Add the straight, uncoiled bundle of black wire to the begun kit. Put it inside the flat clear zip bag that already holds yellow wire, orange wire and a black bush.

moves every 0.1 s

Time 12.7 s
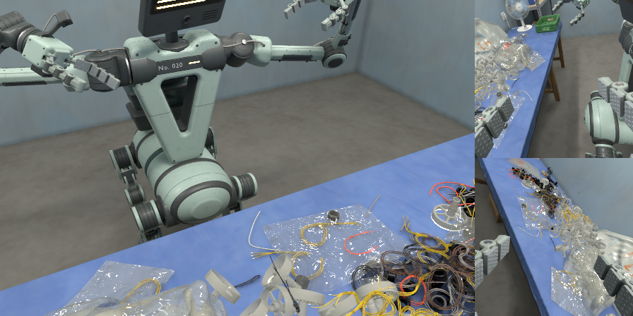C535 R428582433585539464478463410116e316604494 L540567503429540442436497576116e582616582

L500500500500500500460
L498503493500500499460
L495508482501501497460e498479514
L493511476501501496500e499476511
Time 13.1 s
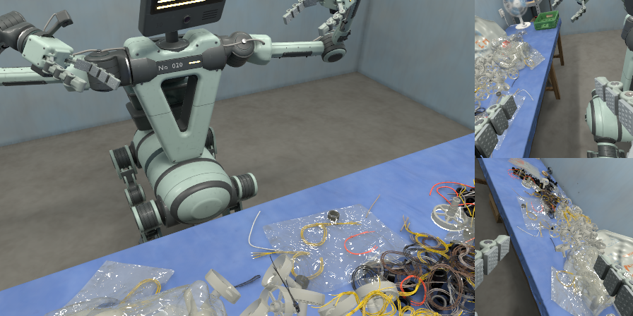C535 R428582433585539464478463410116e316603494 L539570498430543443436498577104e582612585

L492513474501500496460e505495484
L491516466502501495460e510509458
Re500501499 L488519457502502493460e510511445
L486521454502502492466
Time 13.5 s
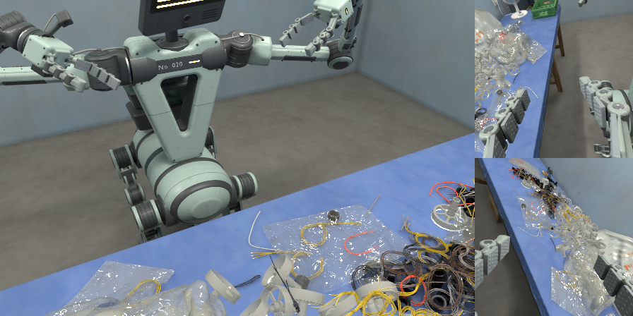C535 R428582434584539464478463410116e316603495 L534578482433551447439502579075e585613570

L486522454502501493500
L487521454502501493500
L487521455502501492500
L487522454502501492500
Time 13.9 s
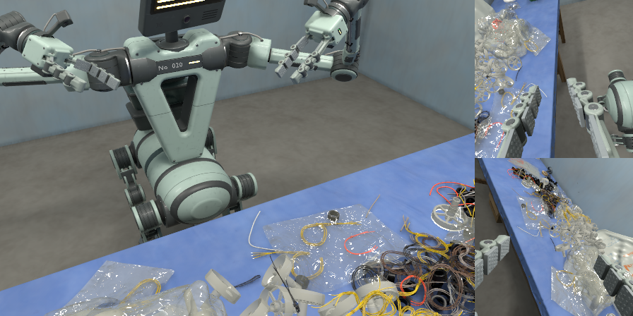C535 R428582433584539463478463410116e316604494 L528587462438561451441505581042e585614547

L487522455502501493500
L487522455502501493500
L487522454502501493500
L487522454502501493500
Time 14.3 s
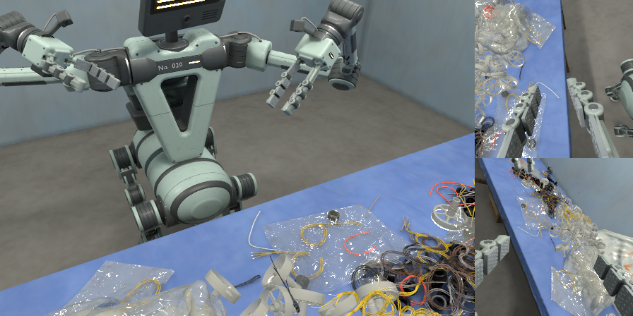C535 R428582433584539463478463410116e316604494 L522597441444570455444508583042e580613528

L488522454502501492500
L488522454501501492500
L488521454501501493500
L488522455502501493500
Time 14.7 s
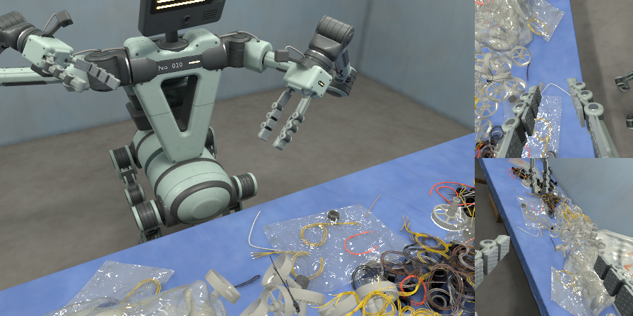C535 R428582433584539463478463410116e316604494 L517606421451577460448511585042e572611511

L487522455502501493500
L487522454502501492500
L488522454501501492500
L488523455501501493500
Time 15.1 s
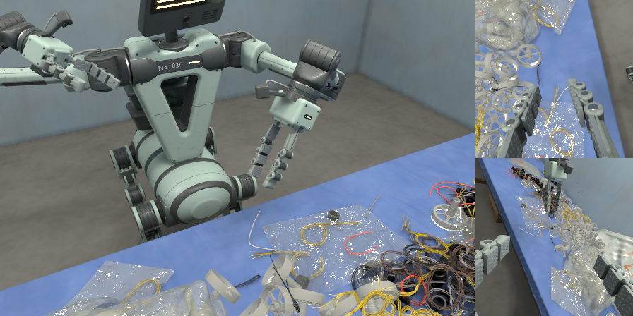C535 R428582433584539463478463410116e316604494 L511616401460584464452514587042e559606495

L488525456502501493500
L488529462502501493500
L488533470502500493500
L489535476501498494500
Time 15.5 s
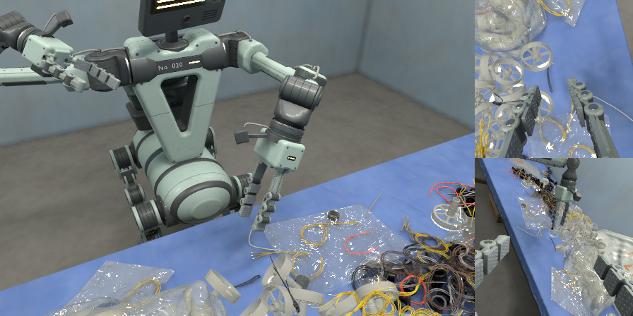C535 R428582434584539463478463410116e316604494 L505629385469590469455515588042e543603483

L490534481501498495500
L495522489
L499509497
hold
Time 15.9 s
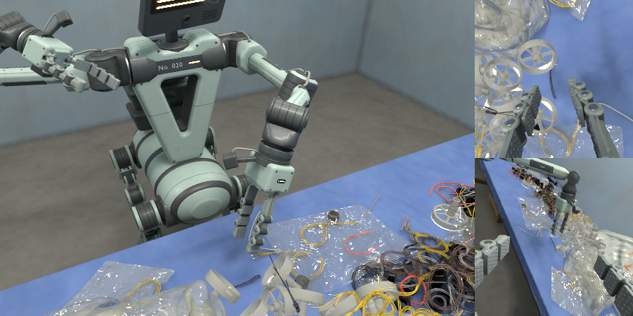C535 R428582434585539464478463410116e316604494 L503636382472591469454516588042e537605480

hold
hold
hold
L499514493502501498477
L498529486503503496500
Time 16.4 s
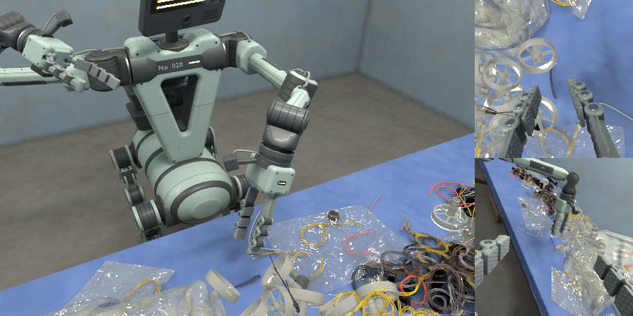C535 R428582434585539463478463410116e316604494 L503639380473591470455515588042e535605479

L498534485503504496500
L499532488502503497500
L499527492501501498500
L500523496
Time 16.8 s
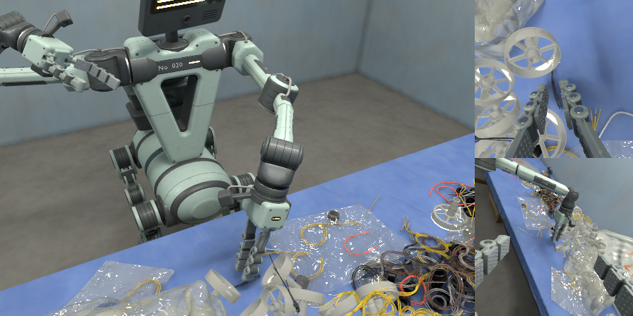C535 R428582433584539463478463410116e316604494 L502653375476594475460514590019e523607475

L501517499
L501513500
L500509500
hold
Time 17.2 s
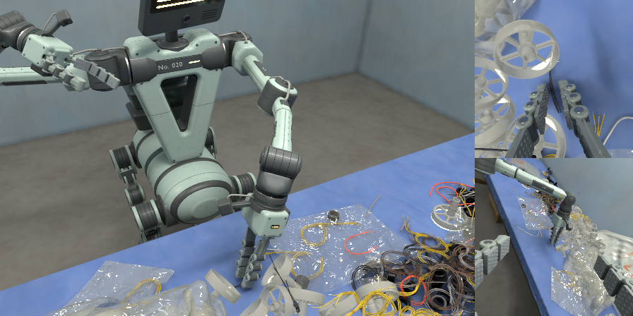C535 R428582434585539463478463410116e316604494 L502656375476594474460514590018e524609475

hold
hold
L500505498500500500481
L500503498
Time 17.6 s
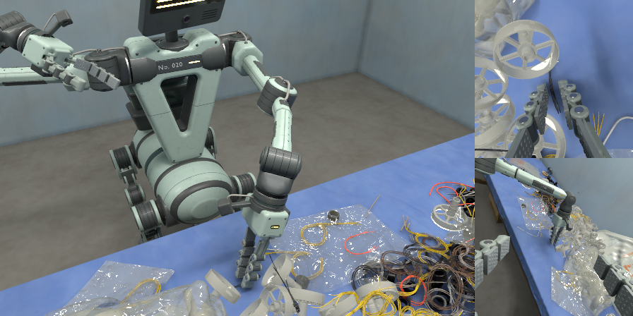C535 R428582434585539463478463410116e316604494 L502656375476594475460514590018e523608475

hold
L500503499
hold
hold
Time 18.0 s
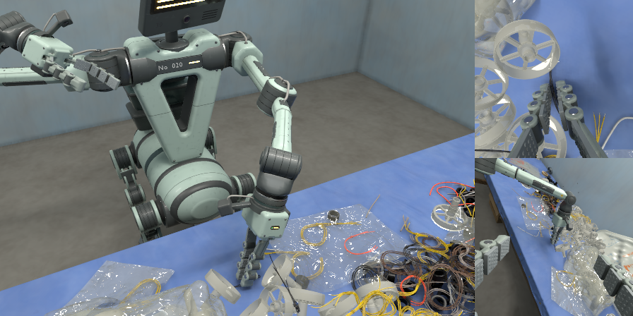C535 R428582434585539464478463410116e316604494 L502657375476594475460514590004e523609475

hold
hold
L499499504
L498496509
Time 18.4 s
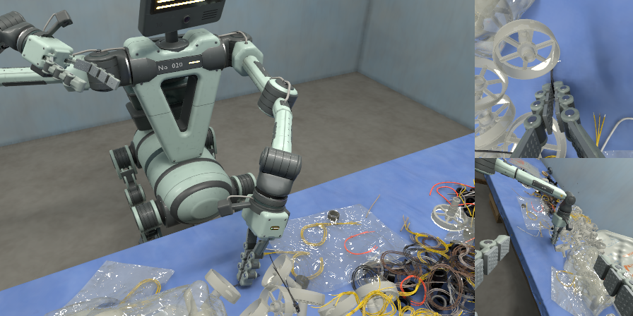C535 R428582433585539464478463410116e316604494 L502657375476594475460514590003e525609475

L500493517
L503490523
L509478523
L516466521501500500500
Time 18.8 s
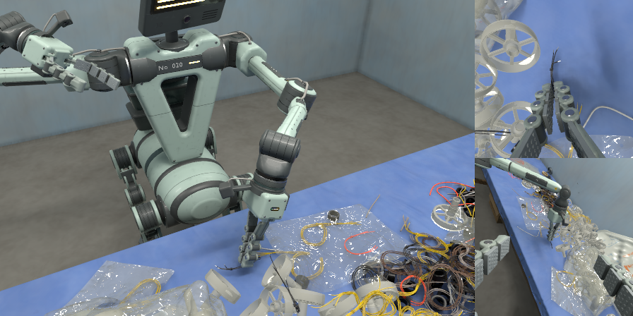C535 R428582433585539464478463410116e316604494 L504651384476594474459515590003e539611481

L525465519500497499500
L533473517498493497500e527494516
L540484516496489494500
L544493516496487492500
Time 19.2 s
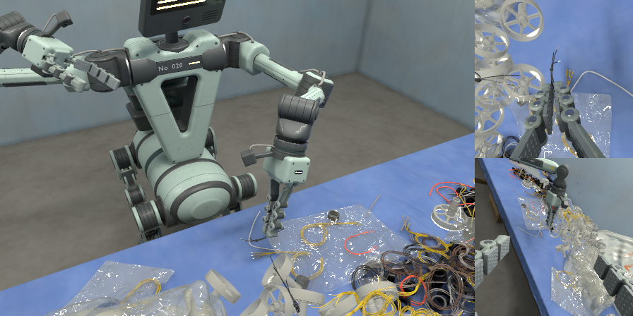C535 R428582433585539464478463410116e316604494 L518639392485594468451521585003e551608489

L547496516495486492500
L548497516495485492500
L547498516495485492500
L547498516495486491500
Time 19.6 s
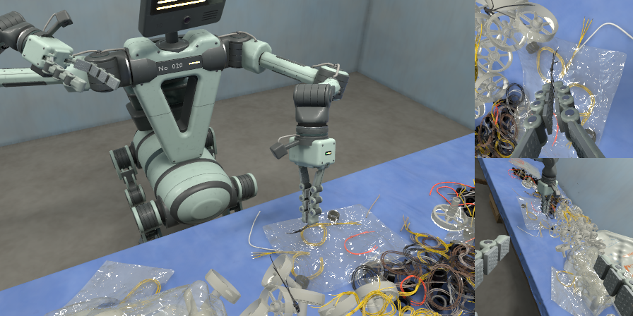C535 R428582433585539464478463410116e316604494 L539638399505591459437535570003e564608500

L547498516495486491500
L547497516494485492500
L547497516494485492500
L547499517495485491500
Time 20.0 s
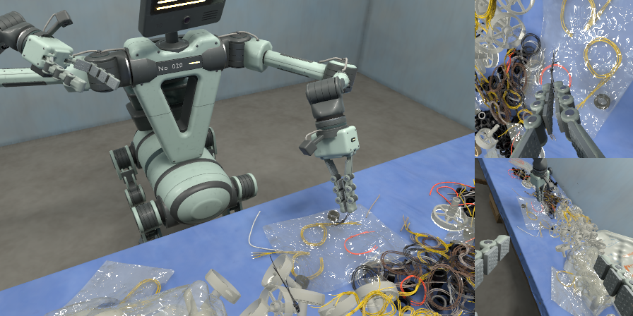C535 R428582434585539464478463410116e316604494 L560637407526585454429549551003e572608511

L545501515496486491500
L543504514498487492500
L539508512502489492500
L535511509506491493500
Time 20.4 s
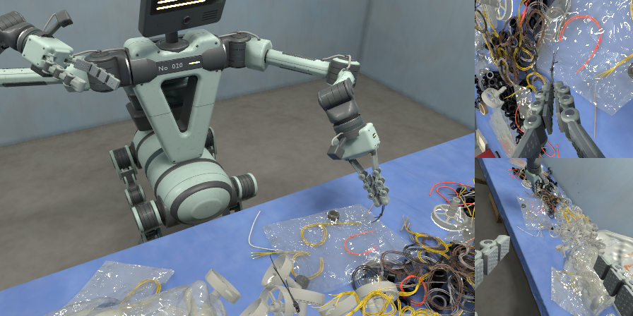C535 R428582434585539464478463410116e316604494 L579639413545579459428559535003e576609517

L533513508508492493500
L532514508508493493500
L531515508507493494500
L529515507507493494500
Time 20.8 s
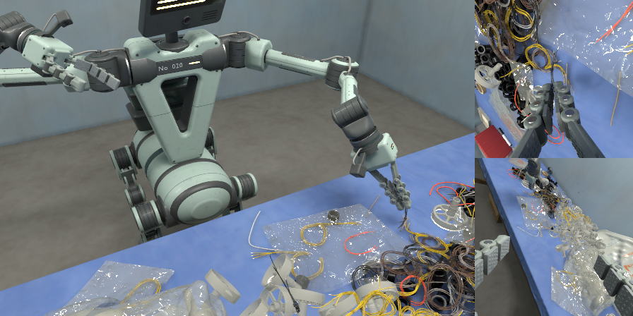C535 R428582434585539464478463410116e316604494 L593645417556579474429562534003e574609515

L518509504504495496500
hold
L500499500
hold
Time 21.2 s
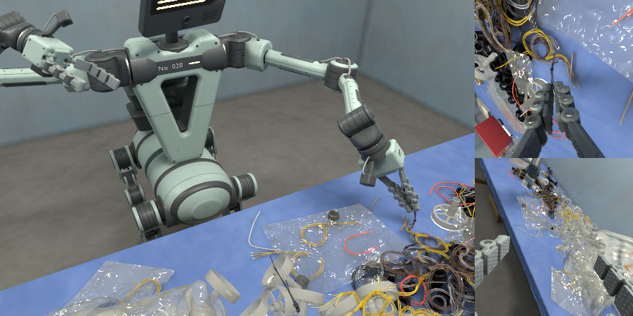C535 R428582434585539464478463410116e316604494 L598647418560577480430563533003e573609514

L500500500500500501500
L501502499502499507500
L503505498503498513500
L503506498503497515500
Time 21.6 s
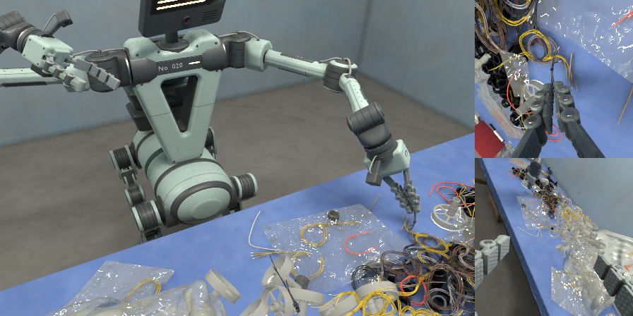C535 R428582433585539464478463410116e316604494 L599648417552584483423554534003e572609512

L503506499502497514500
L501507499501498509500
L499507499
L497505498
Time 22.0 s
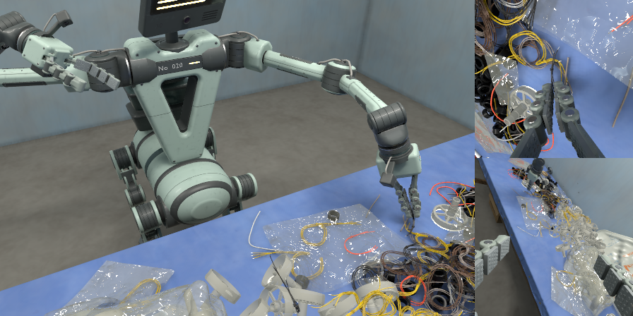C535 R428582434585539464478463410116e316604494 L599651417540591486415542532003e571609509

L496503498498500500500
L496503497496500501500
L496503497494500501500
L495503498492500501500
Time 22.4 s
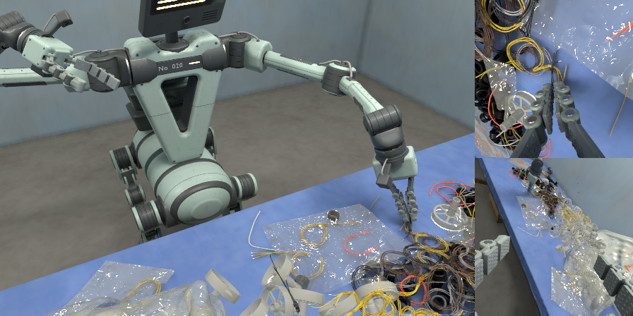C535 R428582433585539464478463410116e316604494 L597653415539590481415543530003e572611511

L495503499491500502500
L495502499492500502500
L495501499494500502500
L495501498497501501500
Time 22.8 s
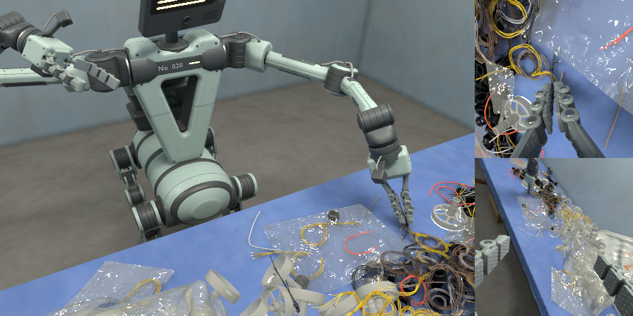C535 R428582433585539464478463410116e316604494 L595653415537588471414545524003e575613517

L495500497499503501500
L495497497500504501500
L495495497500505502500
L495493497502505504500
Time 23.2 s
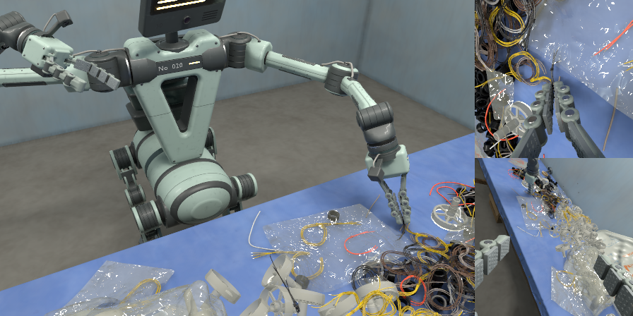C535 R428582434585539464478463410116e316604494 L593652414534588468415543529003e575613517

L497493498503504504500
L498496499502503503500
hold
L500500500500500500500
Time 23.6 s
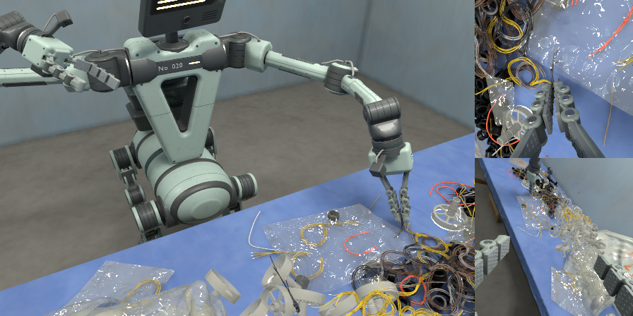C535 R428582433585539464478463410116e316604494 L592651413529591469414539534003e574612516

hold
hold
L500501502499503503500
L499501504498505507500
L500501506497506508500
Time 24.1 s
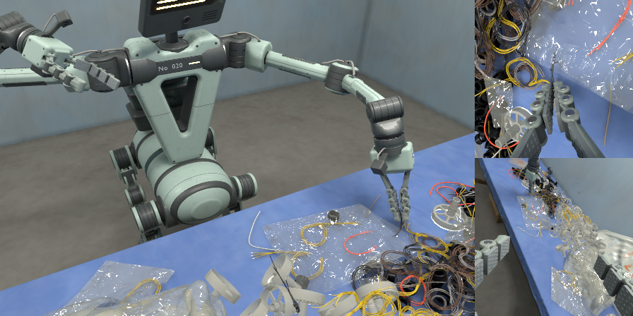C535 R428582434585539464478463410116e316604494 L592651414523592467414535537003e575613518

L499501505497506508500
L499503504497507509500
L500504503498507509500
L500504503498507508500
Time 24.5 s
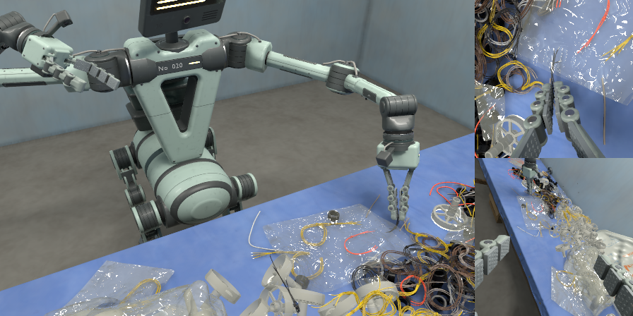C535 R428582434585539464478463410116e316604494 L591652416507592461414525544003e577615522

L499503503498507508500
L499504502499507508500
L499505501499507508500
L498505501499507509500
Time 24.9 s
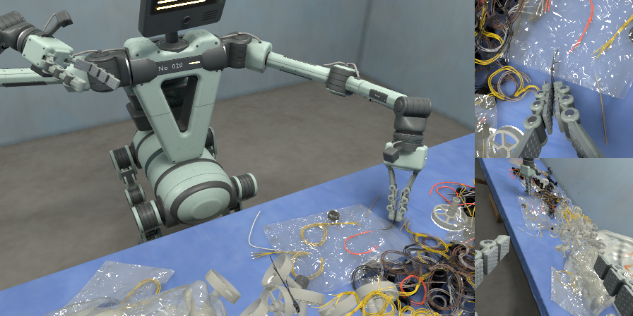C535 R428582433585539464478463410116e316604494 L591654417491591459417516553003e577617523

L498504501499507509500
L499504500499508508500
L499505499499508508500
L499505499500508508500
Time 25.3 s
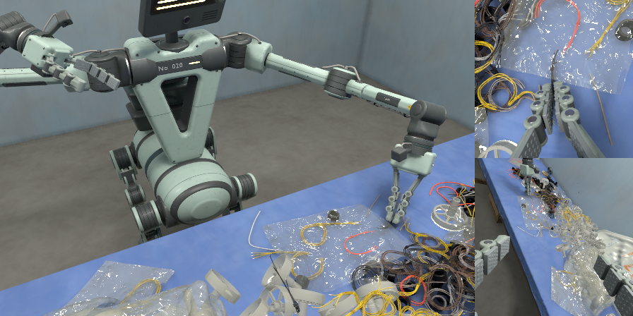C535 R428582434585539464478463410116e316604494 L590656417474588460422506563003e576618519

L499504499500507507500
L500503499500504504500
hold
L500501500500500500500
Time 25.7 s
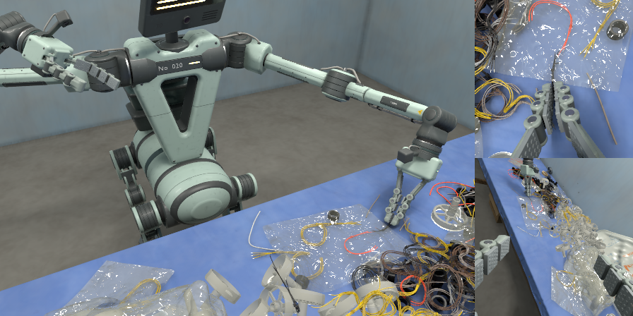C535 R428582434585539464478463410116e316604494 L590657417465586462427500568003e573617515

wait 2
L500501500500500500511
hold
L500500500
hold
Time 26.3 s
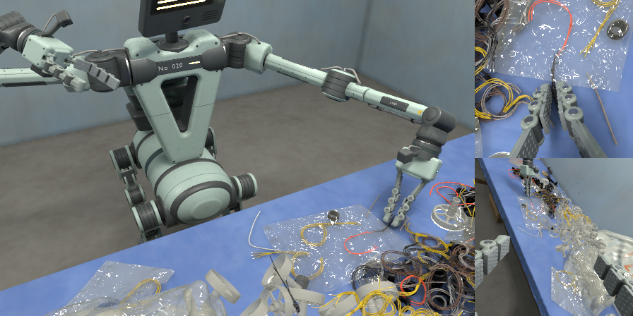C535 R428582433585539464478463410116e316604494 L590657417465586462427500568014e573617515

hold
hold
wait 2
L501500500
L501500501500500501500
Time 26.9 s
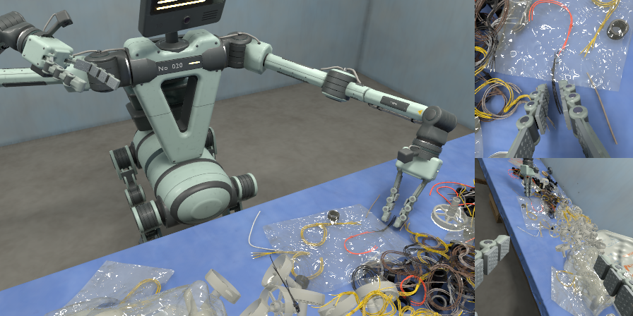C535 R428582433585539464478463410116e316604494 L590657417465586462427500568017e573617515

L501499501499500502500
L503499503496500503500
L505499506494500505500
L506500509493500507500
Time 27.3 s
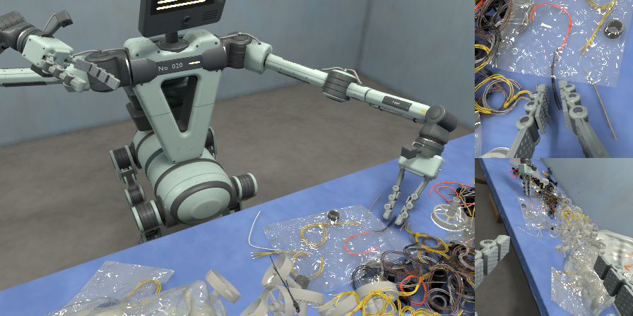C535 R428582434585539464478463410116e316604494 L592656419460581457427500568017e575619518

L507501510492500508500
L508502511492500507500
L507502509493500506500
L504501505496500504500
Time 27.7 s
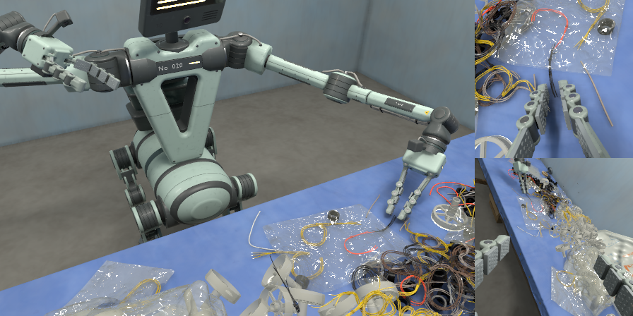C535 R428582434585539464478463410116e316604494 L595657423452571448427500568017e577623525

hold
hold
hold
L499501500500500500483
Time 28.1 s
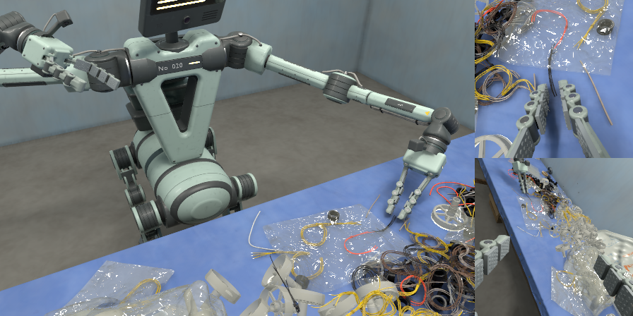C535 R428582434585539464478463410116e316604494 L595657423452571448427500568017e577624525

hold
L499502500
hold
hold
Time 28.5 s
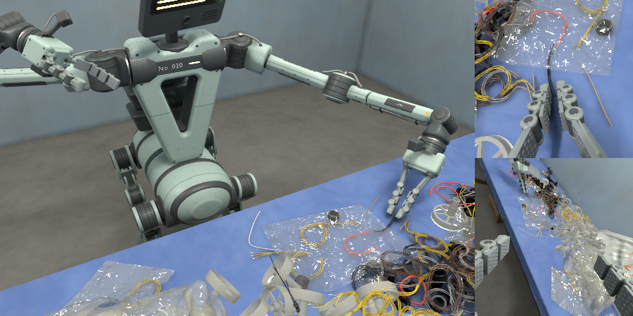C535 R428582434585539464478463410116e316604494 L595657423452571448427500568004e577624525

hold
hold
hold
L499500499496501504500
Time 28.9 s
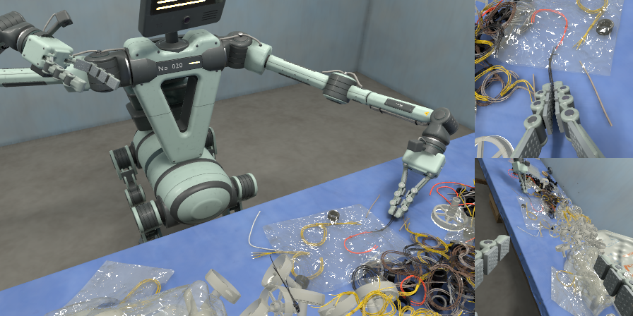C535 R428582434585539464478463410116e316604494 L594657423451570447427500568003e577624525

L497499497492501508500
L493498493490502509500
L490498490490503509500
L488500488493504507500
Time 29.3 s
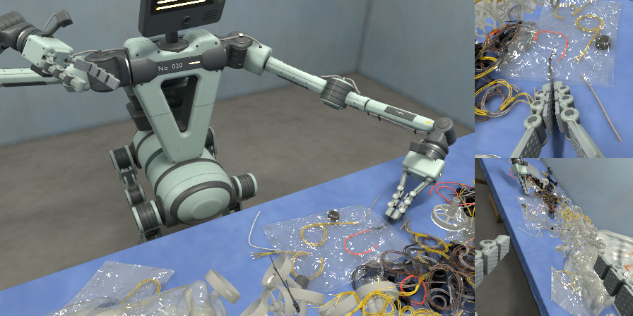C535 R428582433585539464478463410116e316604494 L591657420441555441429500571003e575628524

L487501486495504505500
L485499484498504502500
L485500484501504499500
L485500485503503496500
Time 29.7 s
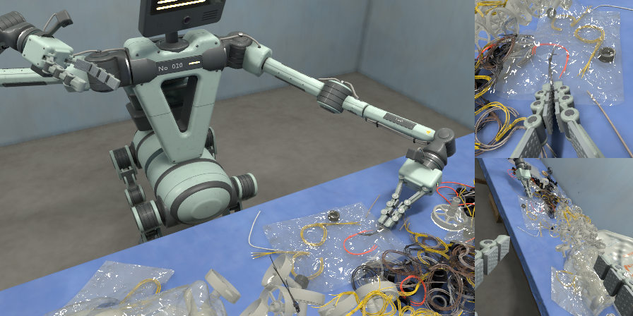C535 R428582433585539464478463410116e316604494 L585657413436552444434500575003e571626515

L485500485505503494500
L487499486507503492500
L488499488507502492500
L493499493504500495500
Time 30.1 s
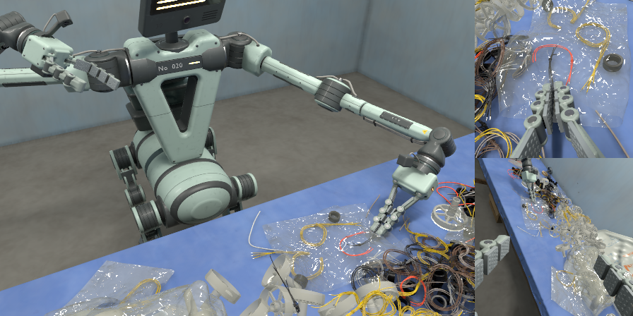C535 R428582433585539464478463410116e316604494 L579656407440564452437500578003e568621507

L498500497501500498500
L501501500
hold
L500499500
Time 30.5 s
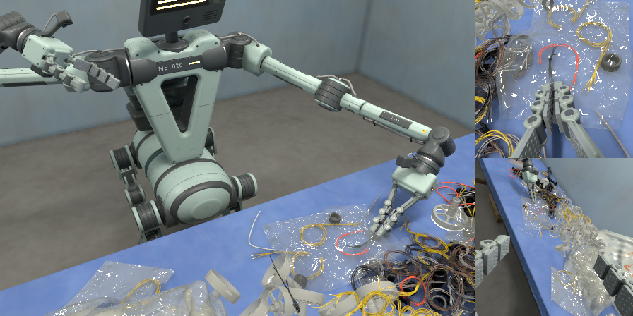C535 R428582433585539464478463410116e316604494 L579657407441565452437500578003e567621507

hold
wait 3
L500500500500500500512
hold
hold
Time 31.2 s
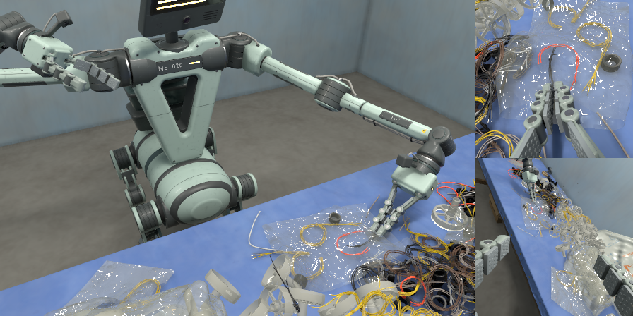C535 R428582433585539464478463410116e316604494 L579656407441565452437500578003e567621507

hold
hold
hold
hold
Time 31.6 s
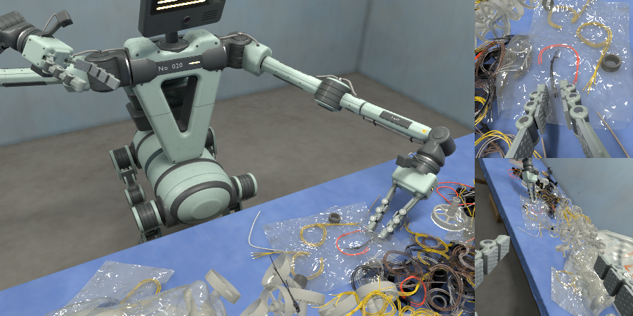C535 R428582433585539464478463410116e316604494 L579656407441565452437500578018e567621507

hold
hold
hold
L500500501
L502499502
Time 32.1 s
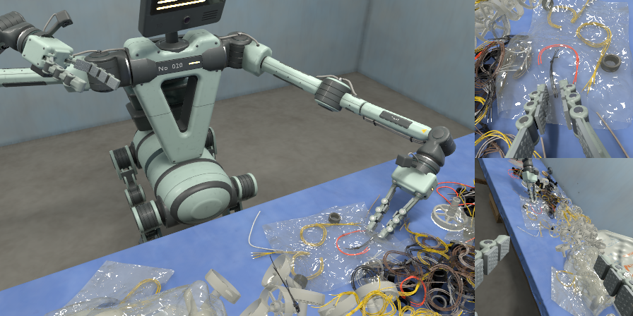C535 R428582433585539464478463410116e316604494 L579656407441565452437500578018e568621507

L505498504
L510497508
L515494512501499499500
L520487516504496495500
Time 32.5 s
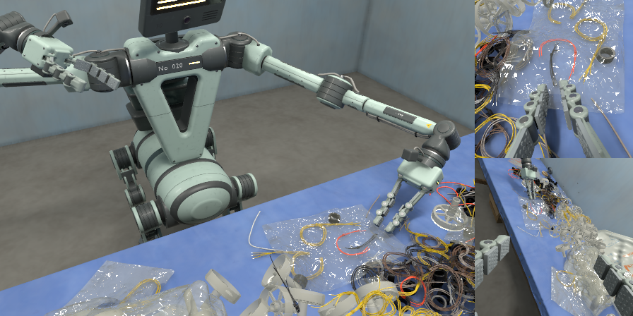C535 R428582433585539464478463410116e316604494 L585654412443566452436500577018e569620509

L522480519508494491500
L519470520509493490500
L513463518509492491500
L506458516510492491500
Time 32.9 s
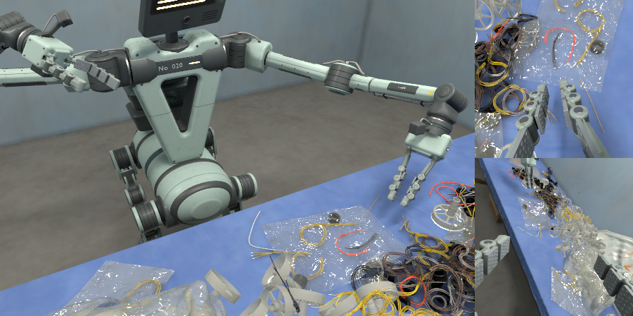C535 R428582434585539464478463410116e316604494 L592640420459580456427500568018e576613518

L500462513509494492500
L499479507505497496500
L500495501
hold
